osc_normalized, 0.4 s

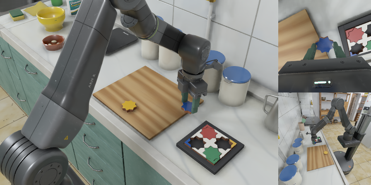R 613 16 68, 0 0 -100, -26 -97 0, 52. Base. Camera -22 -480 773, 49 60 -63, 76 -65 -2

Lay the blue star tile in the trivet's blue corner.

[-0.334, -0.466, -0.017, 0.002, 0.002, -0.117, 0.24, 0.000, 0.000, 0.000]
